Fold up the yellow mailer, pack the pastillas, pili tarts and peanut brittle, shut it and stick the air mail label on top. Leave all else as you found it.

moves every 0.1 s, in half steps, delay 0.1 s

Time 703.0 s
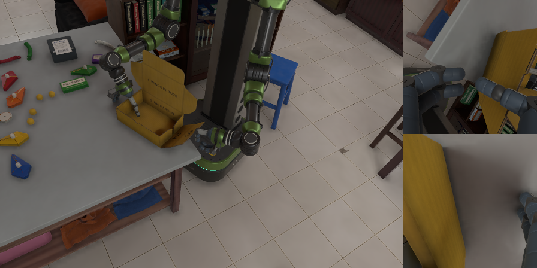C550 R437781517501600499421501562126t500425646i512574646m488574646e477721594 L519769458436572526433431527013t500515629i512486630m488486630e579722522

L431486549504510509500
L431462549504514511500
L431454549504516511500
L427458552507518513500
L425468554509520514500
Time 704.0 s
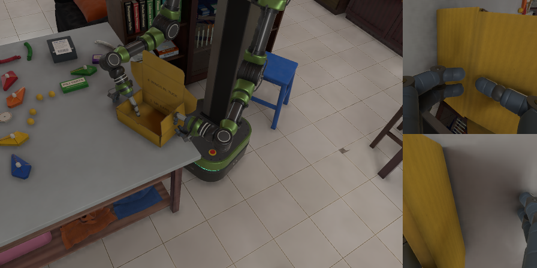C550 R437781517501600499421501562126t500425646i512574646m488574646e477721594 L495763475430555546454417530012t500515629i512486630m488486630e572722522

L482510512515508521500
L488508509511506516500
hold
Lt500502502
hold
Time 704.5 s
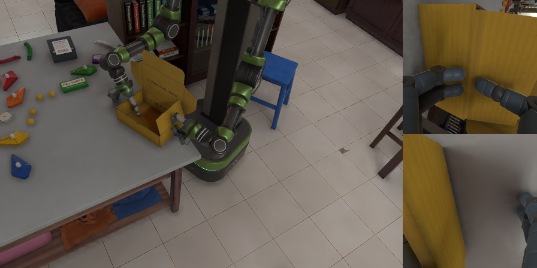C550 R437781517501600499421501562126t500425646i512574646m488574646e477721594 L492764477426542553466409525012t500515628i512486630m488486630e569719515

hold
hold
Ri500498501 L495504507494500489500t500503503
L493502507488500480500
L492500510480500473500
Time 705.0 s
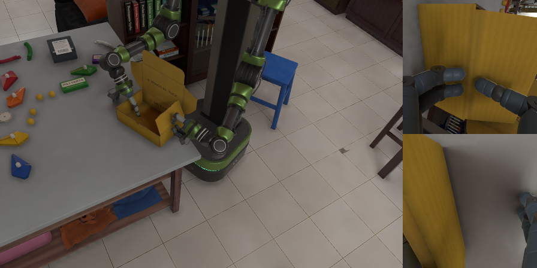C550 R437781517501600499421501562126t500425646i512574646m488574646e477721594 L492764477427544552465410526012t500515629i512486630m488486630e569719515

Rt500504502 L490502510480500471500t500503503
L492508510
L494516509494500489500t500504504
L495524507502500500500t500505504
Rm500498501 L497532507506500507500
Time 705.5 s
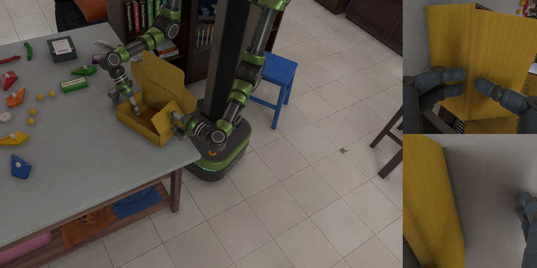C550 R437781517501600499421501562126t500425646i512574647m488574647e477721594 L492764477433557548454418533012t500515629i512486630m488486630e570721520

L497534505509500512500
L499530504511500514500
L499524504t500499501
hold
Lt500495499
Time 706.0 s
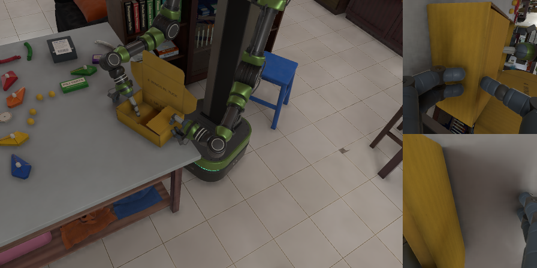C550 R437781517500600499421501562126t500425646i512574647m488574647e477721594 L492768478429548551461412529019t500521632i512486630m488486630e569719516

Lt500494498
Lt500492497
Ri500499500 Lt500491497
Lt500490496
Rt500505501 Lt500490496
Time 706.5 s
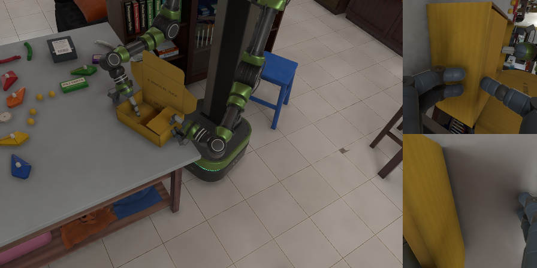C550 R437781517500600499421501562126t500425646i512574647m488574647e477721594 L491768478429548551461412528018t500521632i512486630m488486630e568719515

Lt500489496
Lt500493497i500501500m500501500
Rt500505502 Lt500493496i500502499m500502499
hold
Rt500506503 L499508504496500493500t500494497i500501500m500501500
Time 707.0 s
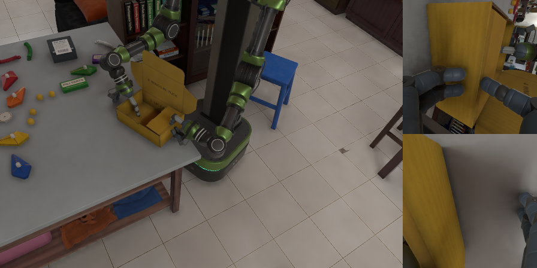C550 R437781517500600499421500562126t500424645i512574646m488574647e477721594 L491768478429548551461412528017t500521631i512487630m488487630e568719515

Ri500500501m500499500 L497504505490500484500t500498498i500496500m500496500
L493500506483500477500t500502499i500492501m500492501
L491498506480500471500t500503500i500491501m500491501
L489494506477500470500t500503500
L489492504477500468500
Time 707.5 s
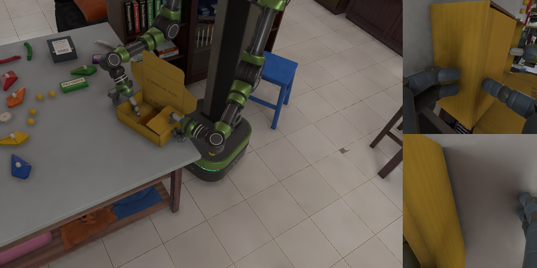C550 R437781517500600499421501562126t500425645i512575647m488574646e477721594 L491768478436561546451421536029t500524629i512478631m488478631e570721520

L488498502477500466500
Rt500505503i500498500m500498501 L490508500474500464500
L489520498472498463500
Rt500506503 L489526496472498461500
L489528496471498459500
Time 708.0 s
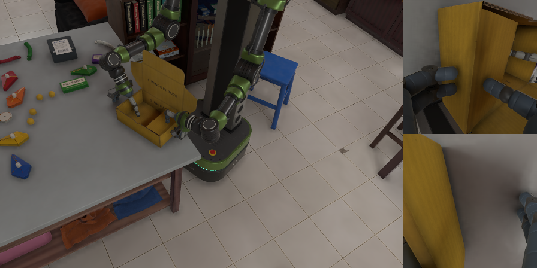C550 R437781517501600499421501562126t500425646i512574646m488574646e477721594 L489770478452581535435441547031t500525629i512477631m488477631e569722524

L491526496471500459500t500499501
L493526495469500459500t500498501
Rm500499501 L493528495469500459500
L493526495469500459500t500497500
L493526495471498459500t500497500
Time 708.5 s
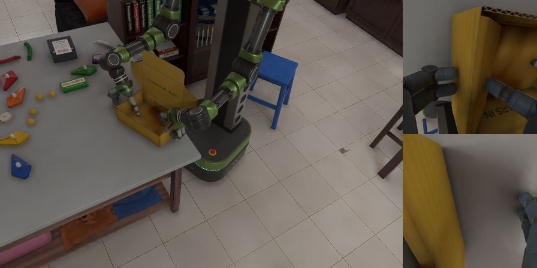C550 R437781517501600499421501562126t500425646i512574646m488574647e477721594 L488774477473594520424466556032t500526630i512477631m488477631e567722526

L495520495475498466500t500497500
L497514496483498477500i500501500m500501500
L501506496t500499500i500505500m500505500
Rt500507502 L505502495
L509502492497500496500i500501500m500505500
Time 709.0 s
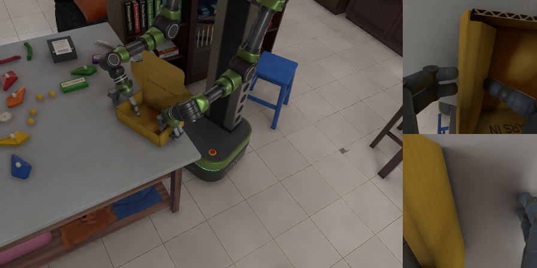C550 R437781517501600499421501562126t500425646i512574646m488574647e477721594 L488777476490599507419488558027t500524630i512480631m488480631e564722527

L511502492t500494497i500502498m500502498
L512502491t500488493i500506496m500506496
L512502489t500482490i500511495m500509495
Ri500498501 L511500492505500505500t500485491i500509496m500508496
L509500494514500518500t500486493i500509497m500509497
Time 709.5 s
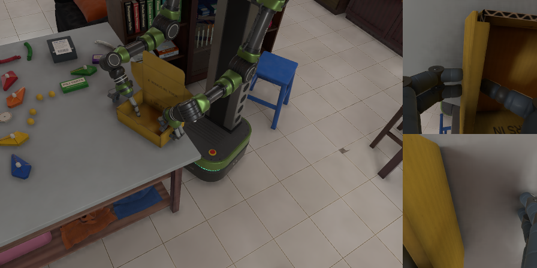C550 R437781516500600499421501562126t500423644i512575646m488575647e477721594 L489777475491599506419489558017t500519627i512485628m488485628e564722527

Rt500510504 L507498494520500529500
Ri500497502 L505500497526500536500i500508497
Rt500511505m500497501 L505500497528500539500t500484491
Rt500512505 L504500497529500541500m500507497
Rt500513505 L504500497525500534500t500482489i500506498
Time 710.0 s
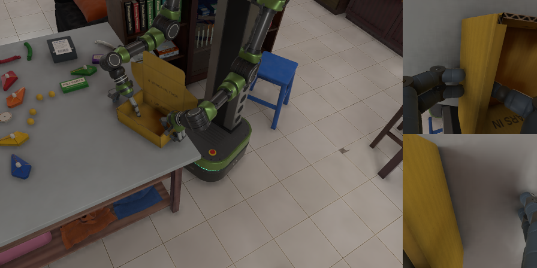C550 R437781516500600499421500562126t500422644i512575647m488575646e478721594 L490777475474595519423468555018t500521630i512486627m488487628e566722525

Rt500513505 L502500498517500523500
Rt500514506m500496501
Ri500496501 Lt500481487i500505500m500505499
Rt500514506
Rt500515505i500496501
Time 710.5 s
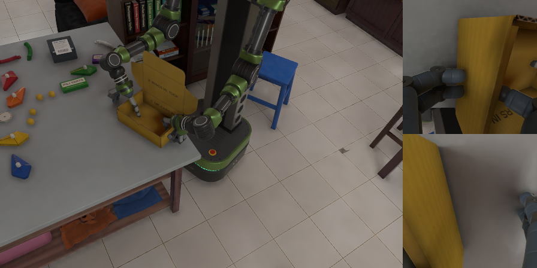C550 R437781516500600499421501562126t500423645i512575646m488575646e478721594 L490777475463589527428455552018t500522630i512487627m488487627e567721523

Li500504500m500505500
Rt500516506i500495502 L498498500498500498500t500490495i500502500m500502500
Rt500516506 L496500503492500489500t500501500i500501500m500501500
Rm500495502 L493500504486500480500t500502500i500499500m500499500
Rt500517506i500494502 L491502506480498473500t500501500i500501500m500501500
L489508506477498470500i500499500m500499500
L489518506477500466500t500502499i500497500m500497500
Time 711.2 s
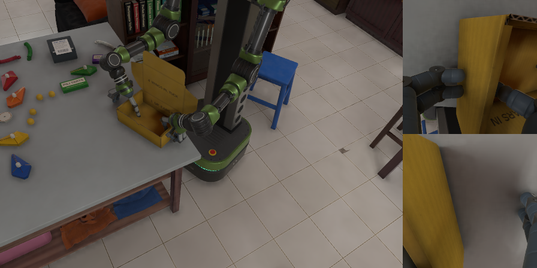C550 R437781516501600499421501562126t500423645i512575646m488575646e477721594 L489777475471593521424464554022t500525631i512486627m488486627e567722525

Rt500516505 L491526506475500466500t500504499i500491502m500490502
Rt500516505m500495502 L491530506474500464500i500489503m500489503
L495526505480500471500t500502499i500490503m500491503
L496516503486500482500i500498502m500498502
Ri500494503m500494503 L500508500i500504501m500504501
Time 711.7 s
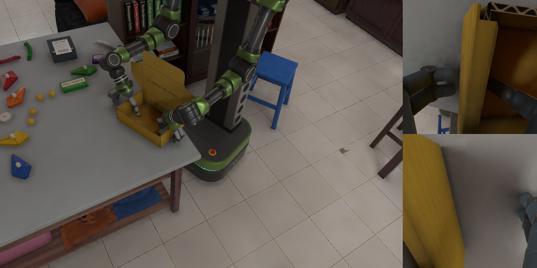C550 R437781516501600499421501562126t500425645i512574646m488575646e477721594 L488781476492599506419490558037t500529630i512475630m488475630e564722527

L504506499m500505500
L507504496i500505500m500505500
Rt500513505i500495502m500495502 L511504494502500500500i500505500m500505500
L515502493i500505500m500505500
Rt500513505 L516504490502500502500i500505500m500505500
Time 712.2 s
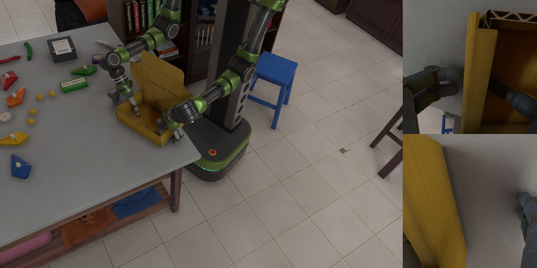C550 R437781516500600499422501562126t500426646i512573647m488573647e477721594 L489782475495600503419494558032t500530630i512481631m488481631e563722527

Rt500513504i500496501 L515502493507500507500t500499500i500505500m500505500
L511500494511500516500t500499500i500505500m500505500
Ri500497501m500497501 L509500496517500521500t500500499i500505500m500505500
Rt500512504 L507500496520500527500t500499500i500505500m500505500
Ri500497501 L505498497520500529500i500505500m500505500
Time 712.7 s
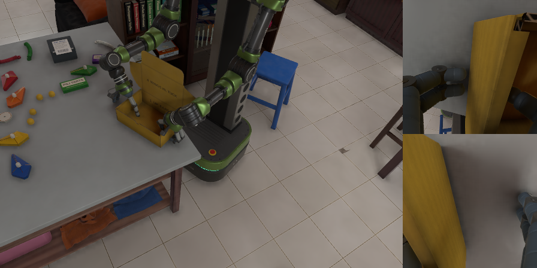C550 R437781516500600499422501562126t500426646i512573647m488573647e477721594 L490782474488599509420485558030t500536631i512489631m488489631e565722526

Ri500497501 L504498497521500530500i500505500m500505500
L504496497517500525500t500497500i500505500m500505500
Rt500511504 Lt500494499i500501499m500501499
Ri500497501m500497501 Lt500487496i500504496m500504496
Lt500480492i500507494m500507494
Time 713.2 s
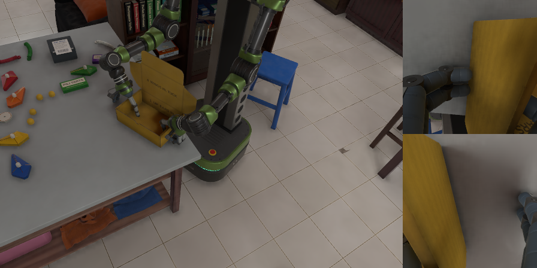C550 R437781516501600499422501562126t500426646i512573647m488574647e477721594 L491782474474595519423468555026t500537632i512494631m488494631e566722524

Rt500511504i500498501 Lt500477489i500510493m500509493
Rt500511504 L502498498t500478490
Lt500479489i500511493m500511493
Lt500481491
Lt500484492
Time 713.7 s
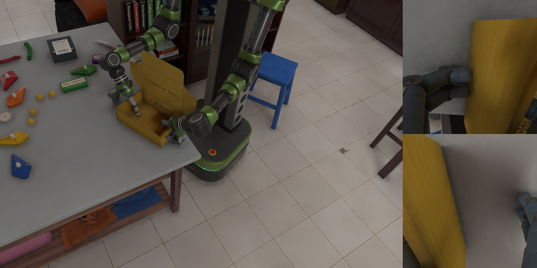C550 R437781516501600499422501562126t500426646i512574647m488574647e477721594 L491782474473594519423467555018t500530629i512495629m488495629e567722524

Rt500510504 Lt500484493i500513493m500513493
hold
hold
Rm500497501 Li500514492m500514492
Lt500487494i500514491m500514491
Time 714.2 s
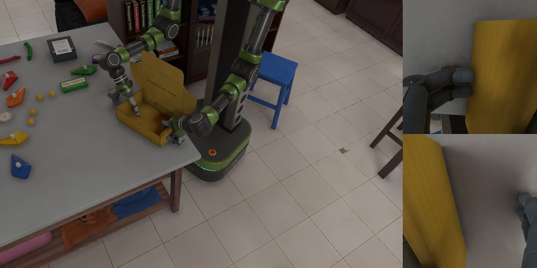C550 R437781516501600499422501562126t500426646i512574647m488574647e477721594 L491782474473594519423467555010t500524627i512497629m488498629e567722524

hold
Rt500509503 L495496505500500500500
L495496505498500498500
L493496507
Rt500508503 L493496507498500498500t500488495i500514490m500514490
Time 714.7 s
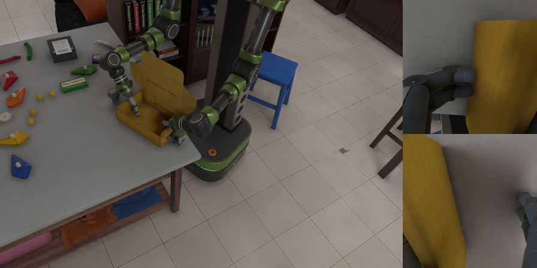C550 R437781516501600499422501562126t500426646i512574647m488574646e477721594 L491782474474595519423468555008t500523628i512498629m488498629e567722524

hold
hold
L493498507500500500500
Rt500507503i500498500
Lt500489495i500515489m500515489
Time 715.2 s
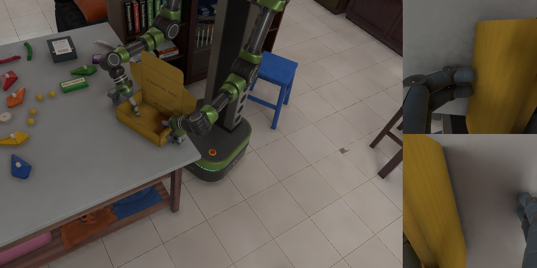C550 R437781516501600499422501562126t500426646i512574647m488574647e477721594 L491782474475595517422470555008t500523628i512498630m488498629e567722525

hold
Rt500506503 L495500507500500500500
Ri500499501 L495504507497500495500
Rt500506502 L495510507494500491500
Rm500498501 L493516507491500486500
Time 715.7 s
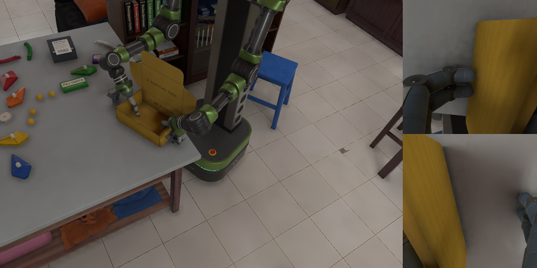C550 R437781516501600498422502562126t500426647i512573646m488573647e477721594 L491782474476596516422471555007t500523628i512499629m488499629e567722525

Rt500505502 L493518507491500486500
Rt500505502
Lt500486492i500510495m500511495
Rt500504501
Rm500498501
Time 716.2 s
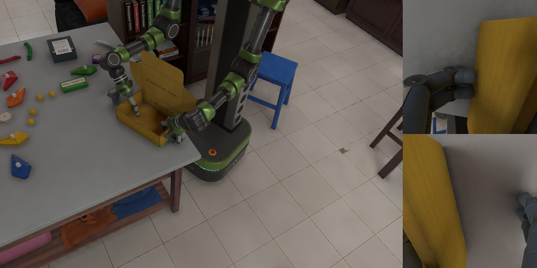C550 R437781516501600498422501562126t500426646i512574647m488574647e477721594 L491783474482598512420479556006t500523628i512500627m488500627e566722526

hold
Rt500504502i500500501
R501518506m500499501 L493512507502500502500
R498506502504496501500t500503502 L491506508508502509500
R495492497502492500500i500499500 L489500506511502514500
R490474490500492498500 L485496499513502516500
R485454479497494496500 L481492488511502514500
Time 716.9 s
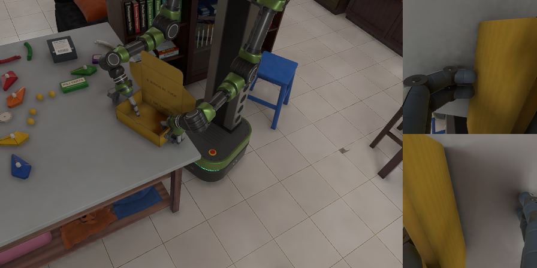C550 R436780516501600499420501561126t500428647i512574647m488573647e476721593 L490783474479597515421474556007t500523628i512500628m488500628e566722525

R479432470497498495500t500500499m500501499 L475492470506504511500
R476420462494502493500t500498499i500501499 L473492457504504507500
R472418461494504493500t500497498 L469494449503506504500
R468420462494504493500t500497499 L469498447
R464422467494504491500t500497499 L469498449500506502500
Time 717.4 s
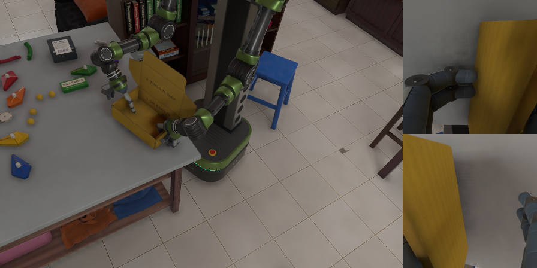C550 R432768510505600496420506560126t500427646i512573647m488574647e471718588 L485782467475595519424468557006t500523628i512501628m488501629e560717515

R461424471494504491500 L469498451
R460424476494504491500 L470498453500504502500t500484491i500511493m500512492
R463432481494504493500t500501500 L473496459500504500500t500490495i500507496m500507496
R475452487495504495500 L482494473t500498499i500501499m500501499
L489492486498502498500t500501500i500499500m500499500
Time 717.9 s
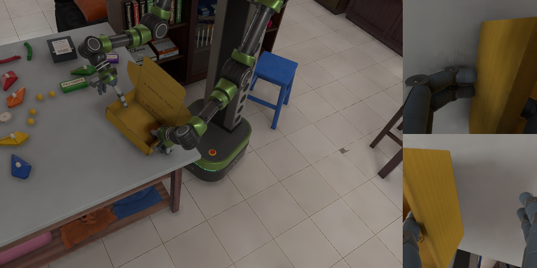C550 R425755505510599493422512562126t500424645i512574646m488574647e465713583 L479782459475595520426468559005t500523628i512501629m488501629e554711506

L495490497t500503500i500497500m500497500
L498490502t500503500i500496500m500496500
L501490504t500505500i500491500m500491500
L501492504t500512510i500481501m500478501
L499492504t500510508i500477502
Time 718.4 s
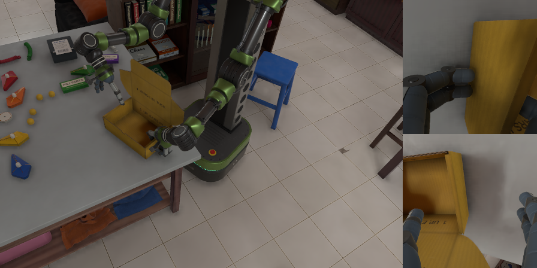C550 R424752504511599491423514562126t500425645i512574646m488574647e463712582 L478780457476595519426469560019t500529629i512493629m488493629e552710504

L500478502t500504502m500483501
L502448502502500502500t500498495
L506416499503500504500t500495494i500496500m500495500
L509394494t500494496
L512386491
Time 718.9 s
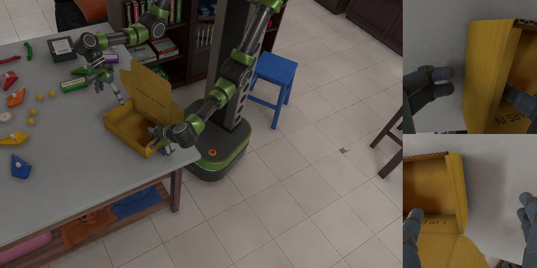C550 R424752504511599491423514562126t500425645i512574646m488574647e463712582 L478775457475595520426468559044t500534631i512473631m488473631e553711506

L518384488500500498500
L518396488497500496500
L515426493
hold
hold
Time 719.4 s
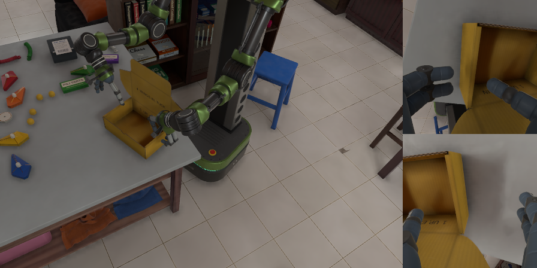C550 R424752504511599491423514562126t500425645i512574646m488574647e463712582 L481754455475595519426469560040t500530630i512472631m488472630e555712506

hold
hold
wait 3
L503496504
hold
hold
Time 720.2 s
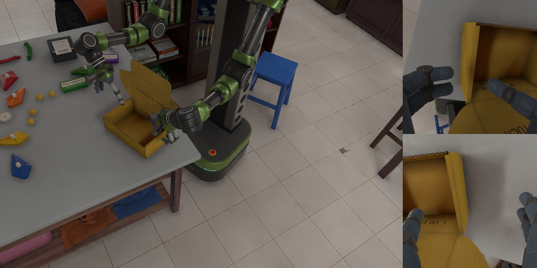C550 R424752504511599491423514562126t500425645i512574646m488574647e463712582 L481753455476595519426469560040t500530630i512472631m488472630e555711506

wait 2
Lt500504504i500496504m500496504
Lt500517513i500484513m500484513
Lt500533516i500467516m500467516
Lt500536511i500465511m500466511
Lt500524504i500472503m500472503
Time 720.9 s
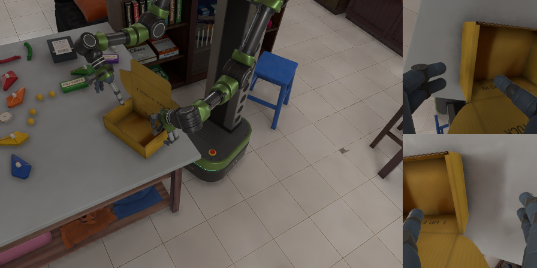C550 R424752504511599491423514562126t500425645i512574646m488574647e463712582 L481752455476595519426469560091t500555645i512447646m488447646e555712506

Lt500511500m500486500
Lt500506499i500494499m500493499
Lm500498500
hold
hold
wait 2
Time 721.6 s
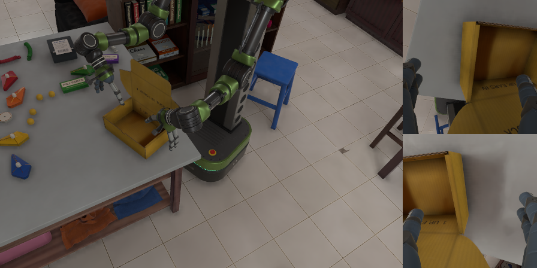C550 R424752504511599491423514562126t500425645i512574646m488574647e463712582 L481752455476595519426469560126t500575646i512426647m488426647e555712506

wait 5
R480508541492502510500t500502500i500497500m500498500 L527500472498486500500
R457518580484506520500t500511500i500489500m500489500 L553502442494472501500
R443528618475510530500t500512500i500488500m500488500 L578504414492460500500
R440528635472510534500t500511500i500489500m500489500 L588502404490456500500
R448528644471510537500t500511500i500489500m500489500 L594502401490454500500
R459526649473512536500t500511500i500489500m500489500 L594502401490454500500
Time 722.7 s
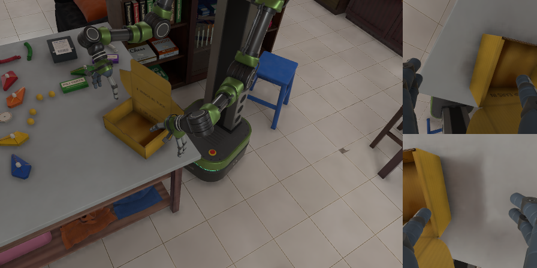C550 R416756517499598481424512564106t500438646i512561647m488561647e469719594 L490753444473596512417471548126t500575646i512426647m488426647e560713506

R472524653475512536500t500504500i500497500m500498500 L594502403488452500500
R483518655477514535500t500513500i500490500m500491500 L595500405488452500500
R496512656479514535500t500502500i500499500m500499500 L597500406488452500500
R506508656481516535500t500512500i500490500m500490500 L597498408488454500500
R518502656484516532500t500497500i500501500m500500499 L597498408488454500500
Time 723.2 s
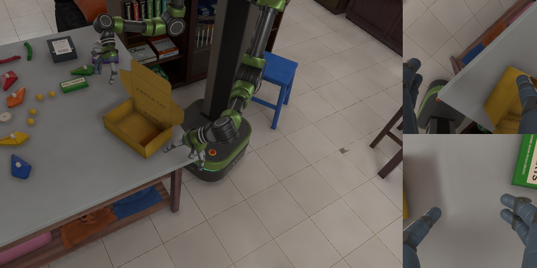C550 R409760548472589464428505569081t500451646i512549647m488550647e492726616 L509753424471596495406472520126t500575646i512426647m488426647e569714505

R526496654487518527500 L593498415488456500500
R536492652492520522500 L569498437492466500500
R543492650495520517500m500502500 L541498463
R554490644500522512500
R562490640506524507500
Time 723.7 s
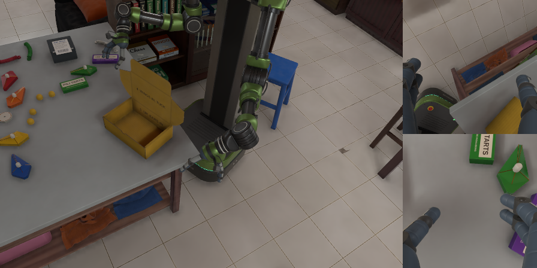C550 R413759574455581462435500576083t500449646i512549647m488549646e512725619 L523753411473595484404473500126t500575646i512426647m488426647e573714504

R575492634512524500500 L502498502
R585496625517524494500
R598510610522524487500
R607528594525520485500
R608554578528514478500
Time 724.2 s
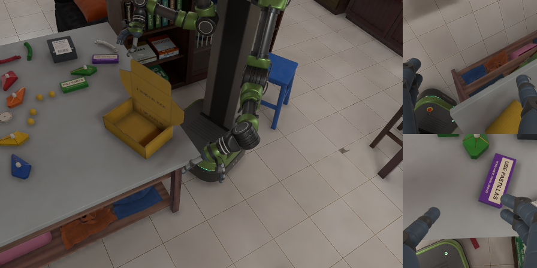C550 R427758599449582474447494585083t500449646i512549647m488550646e529720610 L524753410474595483404473498126t500575646i512426647m488426647e573714504

R601578565528508476500
R587604554525498472500
R569622547521490473500
R554634542515482474500
R543642540510478478500
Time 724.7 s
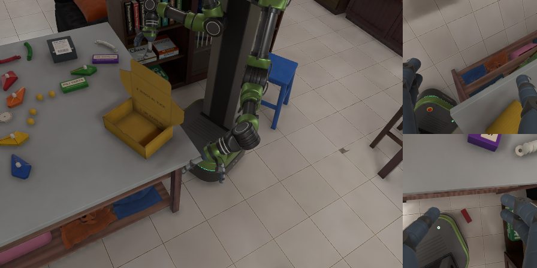C550 R445773612461591490449487585084t500449646i512549647m488550646e538715601 L524753410474595483404473498126t500575646i512426647m488426647e573714504

R541644539504474481500
R543644538499472484500
R547642539495468487500
R553640540491464488500
R562636542488460490500
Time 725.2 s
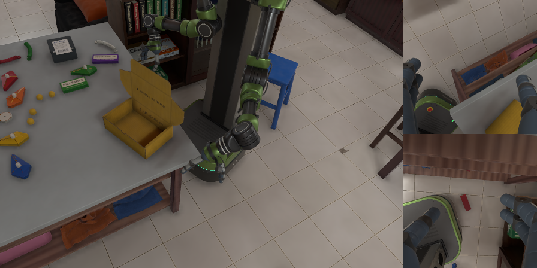C550 R453800619474596488434492575084t500449646i512549647m488550646e528719600 L524753410474595483404473498126t500575646i512426647m488426647e573714504

R566626542487460495500
R554590532489470496500
R534552517
R516520509498492498500
hold
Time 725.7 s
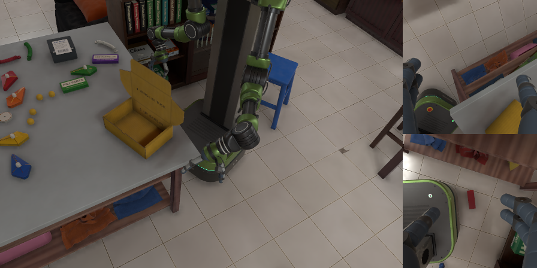C550 R464822626482595476419500559084t500449646i512549647m488550646e515723601 L524753410474595483404473498126t500575646i512426647m488426647e573714504

hold
hold
hold
R500504500 L500502502
R500510500e500510502 L500508502e500508500
R500518500e500518502 L500516502e500518500
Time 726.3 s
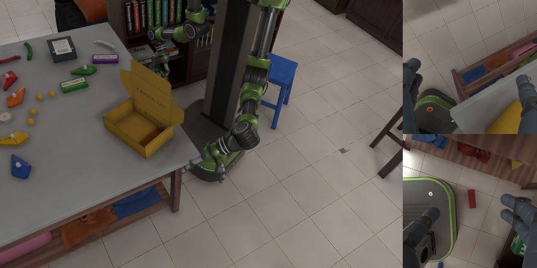C550 R465823626482595475419500558084t500449646i512549647m488550646e514723602 L524754410474595483404473498126t500575646i512426647m488426647e573714504

R500526502e500530500 L500524502e500528500
R500534502e500538500 L500532502e500538500
R500544502e500546500 L500542502e500546500
R500554502e498554500 L500550502e500552500
R500562502e498558502 L500560502e500556500
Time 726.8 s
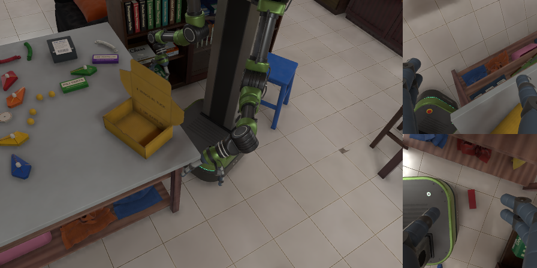C550 R464829626482595475419500558084t500449646i512549647m488550646e514728602 L524759410474595483404473498126t500575646i512426647m488426647e573720504

R500570502e495560505 L500568502e500558500
R500568500e495560505 L500568502e500558500
R500562500e498558502 L500562502e500558500
R500560500e498558502 L500560502e500558500
R500560502e498558500 L500558502e500558500
